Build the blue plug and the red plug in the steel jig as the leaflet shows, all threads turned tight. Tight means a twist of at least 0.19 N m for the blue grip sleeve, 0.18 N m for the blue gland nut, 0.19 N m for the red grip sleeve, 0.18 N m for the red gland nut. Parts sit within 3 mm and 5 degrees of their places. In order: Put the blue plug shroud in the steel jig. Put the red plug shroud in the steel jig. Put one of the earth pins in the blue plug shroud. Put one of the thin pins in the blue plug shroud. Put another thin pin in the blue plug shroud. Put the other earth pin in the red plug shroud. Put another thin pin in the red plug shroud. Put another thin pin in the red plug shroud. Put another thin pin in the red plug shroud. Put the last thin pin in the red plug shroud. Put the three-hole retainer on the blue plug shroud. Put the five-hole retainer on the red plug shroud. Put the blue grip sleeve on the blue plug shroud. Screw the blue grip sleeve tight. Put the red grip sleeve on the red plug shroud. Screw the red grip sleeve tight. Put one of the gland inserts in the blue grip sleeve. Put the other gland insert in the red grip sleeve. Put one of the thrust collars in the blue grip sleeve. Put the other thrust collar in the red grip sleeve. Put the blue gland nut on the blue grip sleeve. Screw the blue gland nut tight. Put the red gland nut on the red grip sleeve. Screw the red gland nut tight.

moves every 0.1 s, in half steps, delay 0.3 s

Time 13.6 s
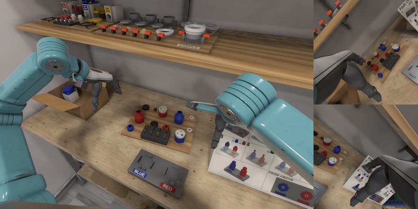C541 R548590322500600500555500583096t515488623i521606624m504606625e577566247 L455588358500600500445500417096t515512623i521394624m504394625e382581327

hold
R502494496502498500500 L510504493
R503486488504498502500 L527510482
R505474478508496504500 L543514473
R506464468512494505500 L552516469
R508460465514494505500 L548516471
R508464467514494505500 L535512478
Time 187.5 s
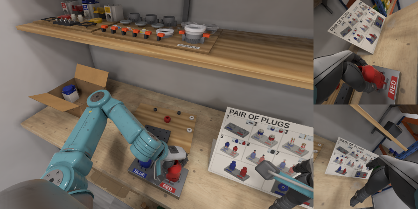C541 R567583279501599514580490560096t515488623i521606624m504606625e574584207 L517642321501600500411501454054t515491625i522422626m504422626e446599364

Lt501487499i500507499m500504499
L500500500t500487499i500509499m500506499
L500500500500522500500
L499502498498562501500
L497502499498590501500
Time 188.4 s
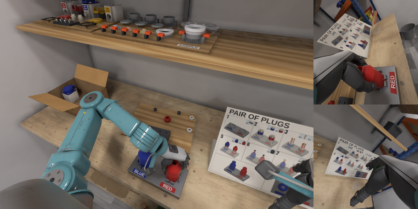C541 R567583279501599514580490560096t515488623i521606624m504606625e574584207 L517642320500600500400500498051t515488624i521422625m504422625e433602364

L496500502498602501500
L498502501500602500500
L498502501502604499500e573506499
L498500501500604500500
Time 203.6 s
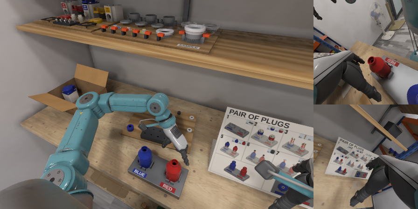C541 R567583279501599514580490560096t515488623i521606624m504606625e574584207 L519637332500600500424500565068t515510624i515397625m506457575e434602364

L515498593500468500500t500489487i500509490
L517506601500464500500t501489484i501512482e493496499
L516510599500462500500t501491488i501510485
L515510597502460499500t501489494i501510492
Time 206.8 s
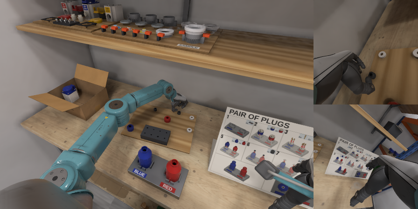C541 R567583279501599514580490560096t515488623i521606624m504606625e574584207 L534660421500600500415500447018t517476606i517430607m506457574e460609361

L500512500i500505500
Li501505500
Lt501499500i501505500
Lt501498500i501505500
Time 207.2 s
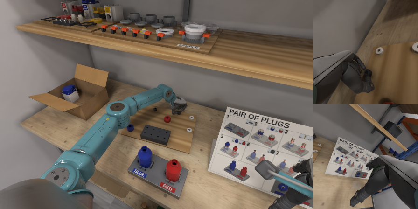C541 R567583279501599514580490560096t515488623i521606624m504606625e574584207 L534665421500600500415500447011t517472606i517434607m506457574e460612361

Lt500500499i500501500
Lt500498499i500502499m500500498
Li500502498m500500497
Lt500496499i500504498m500500497
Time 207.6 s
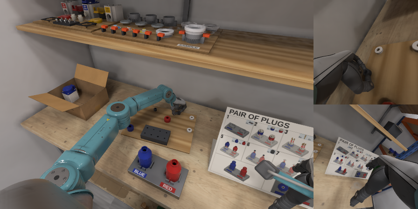C541 R567583279501599514580490560096t515488623i521606624m504606625e574584207 L534666421501600500415500447008t518471607i518439608m506457574e460612361

Lt500496499m500500497
Lm500500497
Li501505499m500500497
L499488498i501505498m500500497
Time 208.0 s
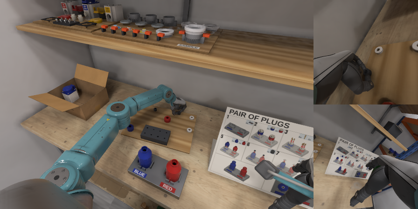C541 R567583279501599514580490560096t515488623i521606624m504606625e574584207 L534666421500600500415500447007t518470606i518439607m507457571e460612361

L499468498501504502500m500500497
L495444489501510502500t500497498m500500497
L487424473500518500500e462462513
L474420453498524501500m500499498e432460512
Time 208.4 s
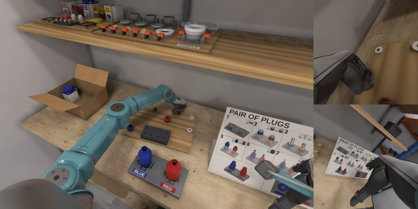C541 R567583279501599514580490560096t515488623i521606624m504606625e574584207 L534664421500600500415500447006t518469607i518439608m507457567e460611361

L462428432498528501500
L454442416498530501500
L451454406499532498500
L449464402497534499500
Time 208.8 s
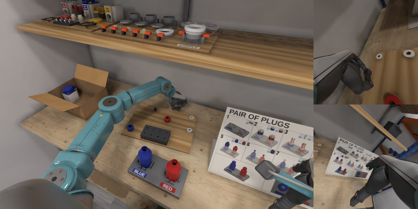C541 R567583279501599514580490560096t515488623i521606624m504606625e574584207 L531649413500600500408500460007t518469606i518438608m507456564e447604364

L448472401498536501500
L448476401498536501500
L447478399498536501500
L445480400498536501500
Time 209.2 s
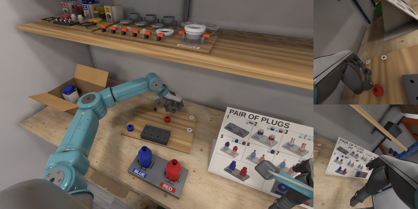C541 R567583279501599514580490560096t515488623i521606624m504606625e574584207 L520640394500600501402500482007t518469606i518438608m507456564e429603364

L447478399498538501500
L447478399498536501500
L447480399498534501500
L447482399498534501500
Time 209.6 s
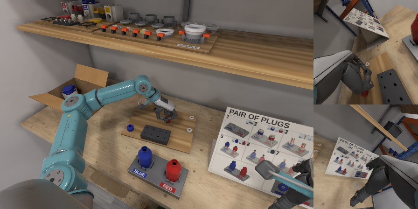C541 R567583279501599514580490560096t515488623i521606624m504606625e574584207 L509635374500600501400500508007t518469606i518438608m507456564e416604361

L448482401496532502500
L451486406496528502500
L456492417498524501500
L466502436498518501500
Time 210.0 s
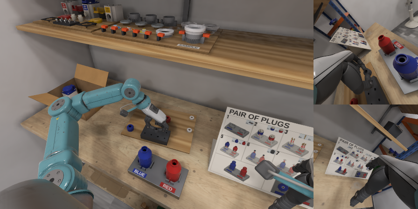C541 R567583279501599514580490560096t515488623i521606624m504606625e574584207 L497631353500600501405500532007t518469606i518438608m507456564e406604358

L480514461498510501500
L491514482
L497508495498502501500
hold
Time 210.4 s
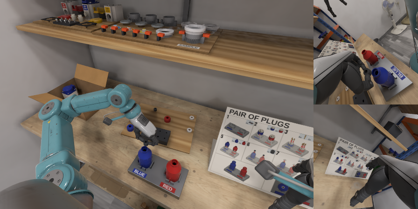C541 R567583279501599514580490560096t515488623i521606624m504606625e574584207 L489630337500600501411500546007t518469606i518438608m507456564e401605355

hold
hold
hold
hold
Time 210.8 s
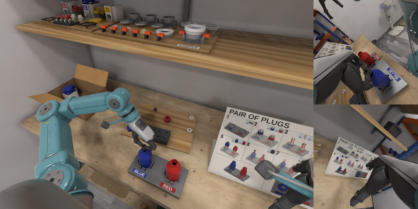C541 R567583279501599514580490560096t515488623i521606624m504606625e574584207 L488632336500600500412499547007t518469606i518438608m507456564e401605355

hold
L500502500499500498500
L499504503
L499506503
L499506503
L501506502
L500506500
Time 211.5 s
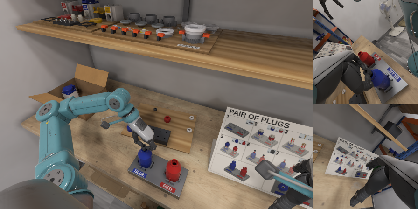C541 R567583279501599514580490560096t515488623i521606624m504606625e574584207 L488632336500600500412500547007t518469606i518438608m507456564e400605354

L500508500
L500510500
L500510500
L500508500
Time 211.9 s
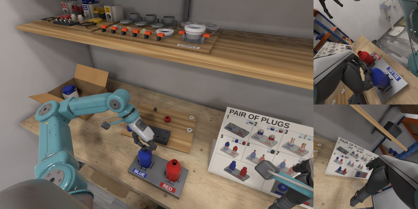C541 R567583279501599514580490560096t515488623i521606624m504606625e574584207 L488634336500600500412500547007t518469606i518438608m507456564e400605354

hold
L500500500
hold
hold
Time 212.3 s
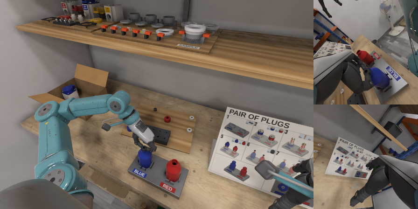C541 R567583279501599514580490560096t515488623i521606624m504606625e574584207 L488635336501600500412501547007t518469606i518438608m507456564e399605354

hold
Lt499498499m500499499
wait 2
Lt500499499i500502499
Lt501500500i500499500m500501501
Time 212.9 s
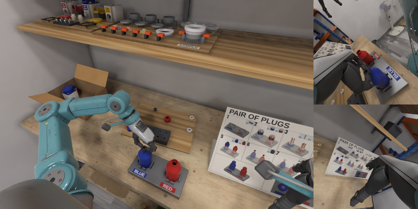C541 R567583279501599514580490560096t515488623i521606624m504606625e574584207 L488635336500600500412500547007t517469607i518438608m507455563e399605354

Lt501501500
Lt500502500i500498500
Lt500503501i500498500
Lt499505500i499496500
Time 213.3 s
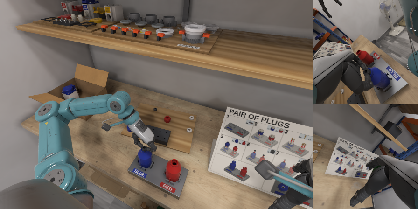C541 R567583279501599514580490560096t515488623i521606624m504606625e574584207 L488635336500600500412500547008t518469607i518437608m507455563e399605354

Lt499507501i499493500m500501505
Lt499505500i499495500m500500506
L498494501t500501499m500500506
L498486501m500500506
